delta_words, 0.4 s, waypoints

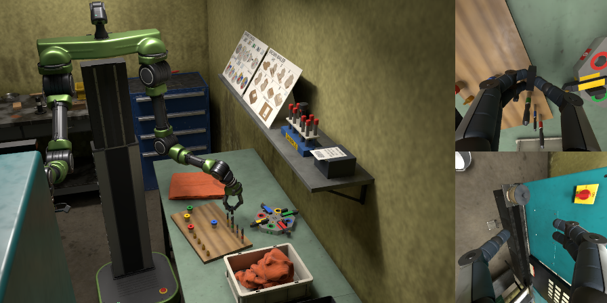R -636 976 1207, 18 74 -65, 20 -67 -71, 70, tips 0 -44 146, 12 43 147, -12 43 147. L 5 1279 1860, -5 100 5, 100 5 1, 8, tips 0 12 145, 12 -12 147, -12 -13 147. Base. Camera 1386, -1 46 89, 100 1 0

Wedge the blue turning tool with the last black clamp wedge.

R right 1 away 1 tipaway 0 open 1t500499500i500501500m500501500 L right 152 down 9 away 60 tipaway 4 ccw 21 tipleft 1 close 8t500485493i500512495m500513495
